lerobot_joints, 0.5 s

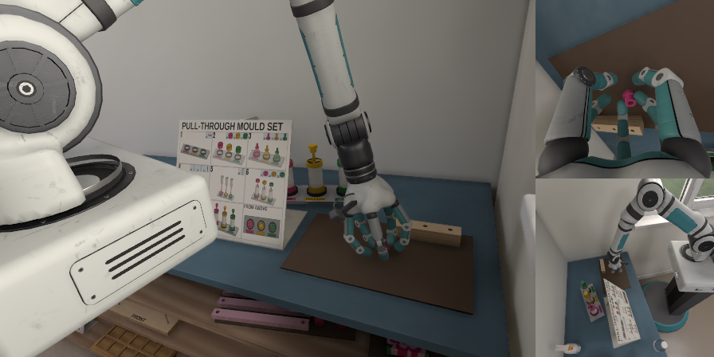R joints 5 52 109 -45 23 5, 533 -106 46, 1 -28 -96, 84 52 -14, 35, tips 0 -31 146, 30 -9 147, 15 17 147, -17 16 147, -30 -10 147. Torso joints 684. Base. Camera -2 -375 495, 61 67 -42, 68 -72 -13
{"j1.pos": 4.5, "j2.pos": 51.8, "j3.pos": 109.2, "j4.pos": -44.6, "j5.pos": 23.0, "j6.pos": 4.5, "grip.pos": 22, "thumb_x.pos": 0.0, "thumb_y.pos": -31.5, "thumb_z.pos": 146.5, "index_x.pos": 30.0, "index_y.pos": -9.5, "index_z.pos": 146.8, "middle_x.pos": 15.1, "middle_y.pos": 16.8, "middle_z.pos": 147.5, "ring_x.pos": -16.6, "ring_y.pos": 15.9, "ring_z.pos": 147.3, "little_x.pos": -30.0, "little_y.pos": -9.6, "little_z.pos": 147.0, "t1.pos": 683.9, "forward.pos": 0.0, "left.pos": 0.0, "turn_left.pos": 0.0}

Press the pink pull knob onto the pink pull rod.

{"j1.pos": -1.9, "j2.pos": 52.2, "j3.pos": 113.4, "j4.pos": -64.5, "j5.pos": 31.9, "j6.pos": 12.5, "grip.pos": 13, "thumb_x.pos": 0.0, "thumb_y.pos": -31.6, "thumb_z.pos": 146.5, "index_x.pos": 30.3, "index_y.pos": -9.5, "index_z.pos": 146.9, "middle_x.pos": 3.7, "middle_y.pos": 15.1, "middle_z.pos": 143.8, "ring_x.pos": -6.0, "ring_y.pos": 15.3, "ring_z.pos": 144.4, "little_x.pos": -30.3, "little_y.pos": -9.7, "little_z.pos": 147.1, "t1.pos": 683.9, "forward.pos": 0.0, "left.pos": 0.0, "turn_left.pos": 0.0}
